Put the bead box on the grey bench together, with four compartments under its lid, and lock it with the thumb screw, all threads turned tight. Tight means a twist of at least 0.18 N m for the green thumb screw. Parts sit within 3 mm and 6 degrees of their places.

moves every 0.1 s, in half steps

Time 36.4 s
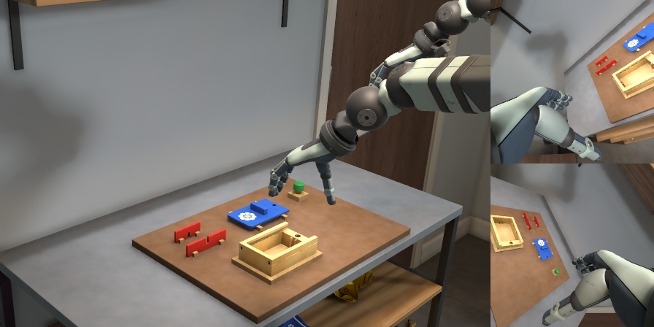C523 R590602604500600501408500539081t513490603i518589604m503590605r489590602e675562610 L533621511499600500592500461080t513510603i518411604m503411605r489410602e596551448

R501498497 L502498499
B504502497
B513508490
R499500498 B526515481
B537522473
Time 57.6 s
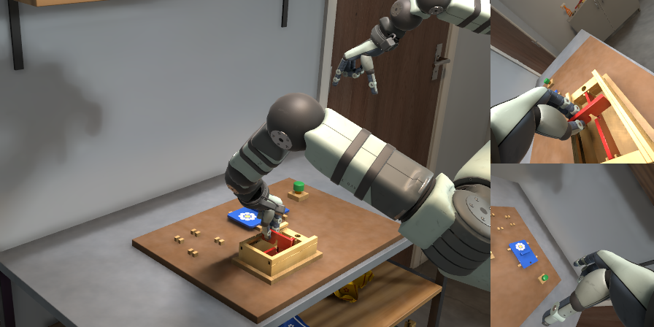C523 R569602616501600500417500555060t513489603i513589604m505536563r492534555e654562606 L522671567504600504452506412001t512470604i520457605m505455605r491464547e526582492

L500496496501478502500
L500496496501478502500
L498488494502478499500
L498478494502480499500
L500474494500484500500
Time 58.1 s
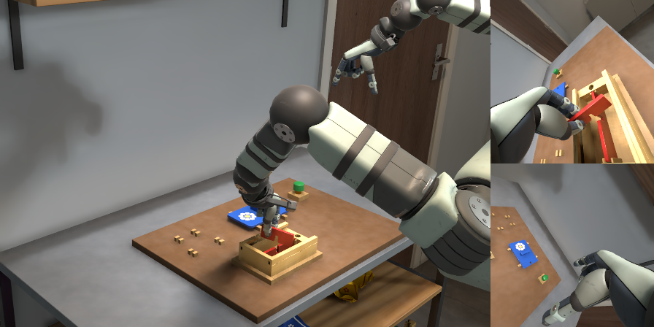C523 R569602616501600500417500555060t513489603i513589604m505536563r492534555e654562606 L522668566503600506470506405001t512470604i520457605m505455605r491464547e527578488

L500474496500490500500
L501482497
L501492497500498500500
hold
hold
hold
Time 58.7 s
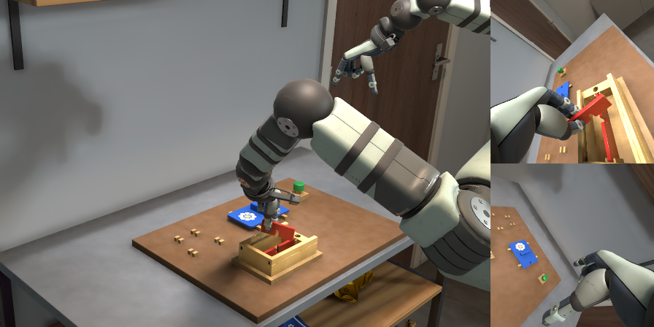C523 R569602616501600500417500555060t513489603i513589604m505536563r492534555e653562606 L522665566502600506473506404001t512470604i520457605m505455605r491464547e528575487

hold
L501502497
L501506497500500496500
L498510496501500493500
L498510496502502495500
L501510497501504497500
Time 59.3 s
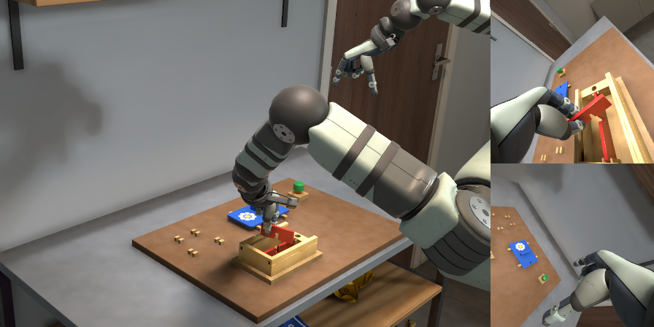C523 R568602616501600500417500555060t513489603i513589604m505536563r492534555e653562606 L522667566506600506473508404001t512470604i520457605m505455605r491464547e526577487

L502510499501504497500
L502510499500506500500
L502510499500506500500t501490497
L502510499500506500500
L502510499500510500500
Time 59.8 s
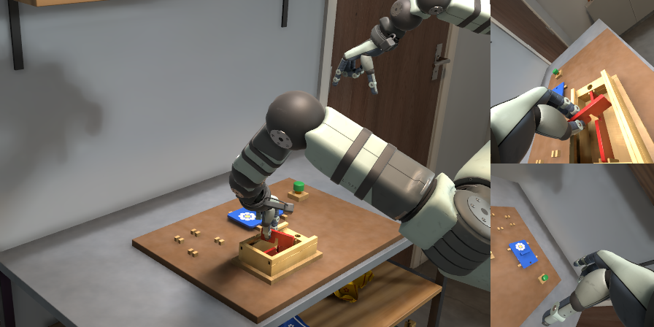C523 R569602616501600500417500555060t513489603i513589604m505536563r492534555e654562606 L522670566507600506468508406001t512470604i520457605m505455605r491464547e525580488

L502506499501516502500
L503504501500526500500
L505504502500534500500
L506504504500540500500
L505504502500536500500
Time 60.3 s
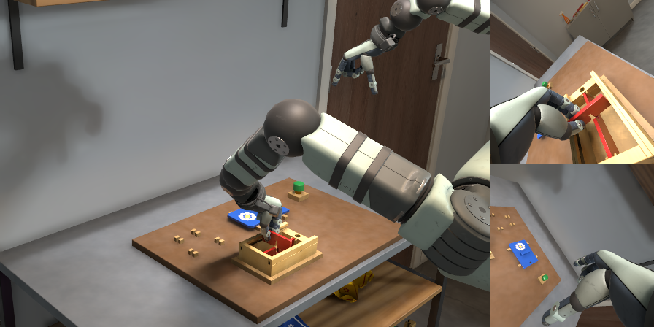C523 R569602616501600500417500555060t513489603i513589604m505536563r492534555e654562606 L523672567508600504443508418001t512470604i520457605m505455605r491464547e525585493

L504506500499522498500
L501510497
L501510497
L501510497
L501510497
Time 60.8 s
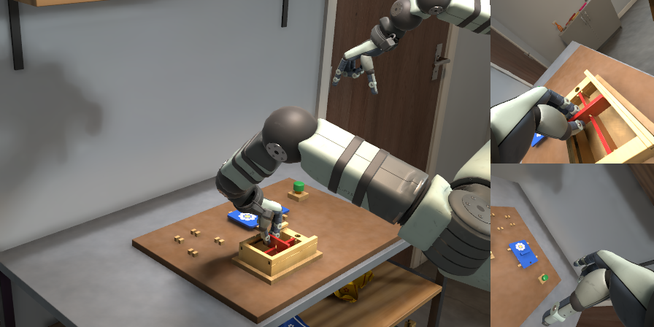C523 R569602616501600500417500555060t513489603i513589604m505536563r492534555e654562606 L523674567509600503438508422001t512470604i520457605m505455605r491464547e524589495

L501512497
L501512497
L501512497499500498500
L501510497
L503514497
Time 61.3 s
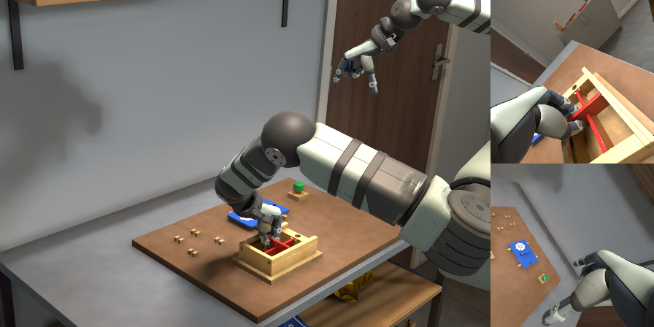C523 R569602616501600500417500555060t513489603i513589604m505536563r492534555e654562606 L523677567510599502438508422001t512470604i520457605m505455605r491464547e524591496

L501496497
hold
hold
hold
hold
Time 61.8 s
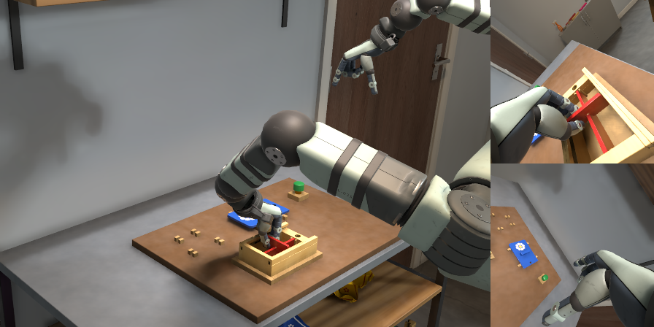C523 R569602616501600500417500555060t513489603i513589604m505536563r492534555e654562606 L523677567510599502438508422001t511470604i520457605m505455605r491464547e524591496

hold
L501500497503498501500
L503502497504496500500
L502506495504496500500
L502510495
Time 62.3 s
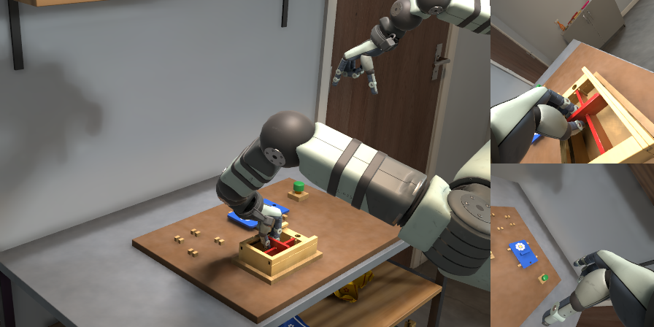C523 R569602616501600500417500555060t513489603i513589604m505536563r492534555e654562606 L523678567510599505440510420001t511470604i520457605m505455605r491464547e524590495

L501512497
L501498497
hold
hold
hold
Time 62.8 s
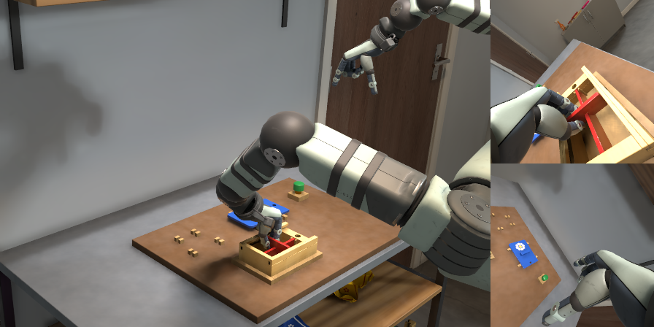C523 R569602616501600500417500555060t513489603i513589604m505536563r492534555e653562606 L523678567510599505440510420001t511470604i520457605m505455605r491464547e524591495

hold
hold
hold
L503500497503498501500
L505502496505498502500
L503506497
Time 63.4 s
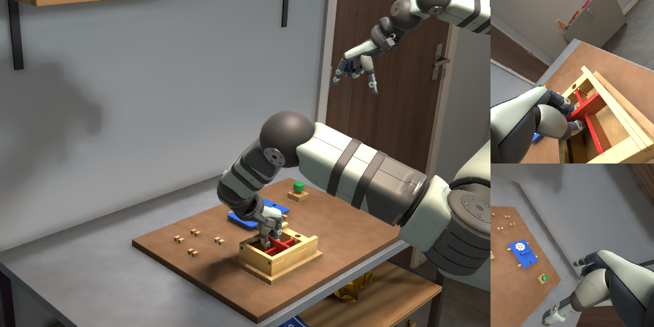C523 R569602616501600500417500555060t513489603i513589604m505536563r492534555e654562606 L523678567509599506441510420001t511470604i520457605m505454605r491464547e523590494

L503510497
L503512497t504490497
L501496497
hold
hold
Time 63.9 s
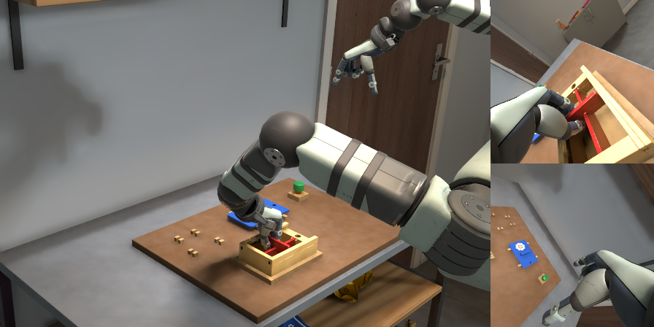C523 R569602616501600500417500555060t513489603i513589604m505536563r492534555e653562606 L523678567509599507441511420001t512470604i520457605m505455605r491464547e523590494

hold
hold
hold
L501498497501500502500t502495499i499503499m500502499
Lt501500500i500501500m500501500
